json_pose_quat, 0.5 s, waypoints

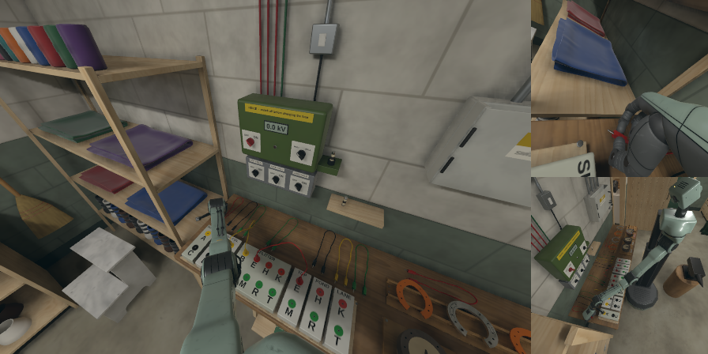R 636 -532 0, -1 -1 -100, 77 -63 0, 0, tips 23 42 126, 27 68 129, 8 53 86, -13 48 76. Base. Head -62 38. Camera 71 -77 839, 37 -70 -62, -88 -47 0
{"arm": {"position": [0.636, -0.532, 0.000], "rotation": [0.003, 0.904, 0.428, -0.007], "gripper": 0.000, "thumb": [0.023, 0.042, 0.126], "index": [0.027, 0.068, 0.129], "middle": [0.008, 0.053, 0.086], "ring": [-0.013, 0.048, 0.076]}, "base": [0.000, 0.000, 0.000], "head": [-1.083, 0.664]}

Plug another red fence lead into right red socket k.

{"arm": {"position": [0.631, -0.536, 0.024], "rotation": [0.003, 0.902, 0.432, -0.007], "thumb": [0.026, 0.067, 0.113], "index": [0.030, 0.044, 0.113], "middle": [0.008, 0.053, 0.078], "ring": [-0.013, 0.049, 0.070]}}
